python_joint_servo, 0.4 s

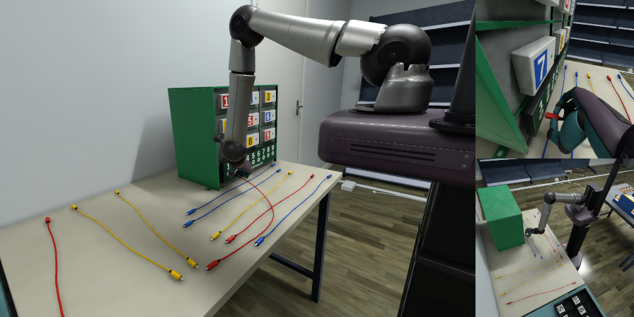R joints -6 73 -1 97 74 -44 30, 572 -89 54, 51 -6 -86, -5 -100 4, 2, tips 17 34 106, 19 57 108, 6 45 63, -10 43 56, -22 41 51. Torso joints 866. Base. Camera -9 576 418, 61 -73 -31, -77 -63 -3
arm.servo_j([-0.099, 1.272, -0.011, 1.686, 1.298, -0.774, 0.525])
arm.gripper.move(0.002)
arm.move_thumb(0.017, 0.034, 0.106)
arm.move_index(0.019, 0.057, 0.108)
arm.move_middle(0.006, 0.045, 0.063)
arm.move_ring(-0.010, 0.043, 0.056)
arm.move_little(-0.022, 0.041, 0.051)
torso.move(0.866)
base.move(0.000, 0.000, 0.000)

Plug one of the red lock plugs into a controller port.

arm.servo_j([-0.099, 1.272, -0.007, 1.666, 1.317, -0.772, 0.498])
arm.gripper.move(0.000)
arm.move_thumb(0.018, 0.040, 0.103)
arm.move_index(0.020, 0.051, 0.105)
arm.move_little(-0.021, 0.041, 0.052)
